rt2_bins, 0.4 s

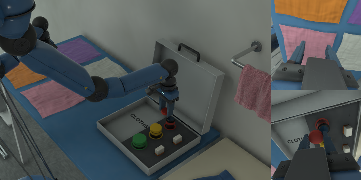R 628 -293 115, 0 0 -100, 0 -100 0, 40. L 359 328 122, 0 -1 -100, 100 0 0, 60. Base. Camera -221 -1235 1198, 46 64 -61, 81 -58 0

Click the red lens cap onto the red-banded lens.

0 131 109 115 128 128 128 251 128 128 128 128 128 128 93 128 128 128
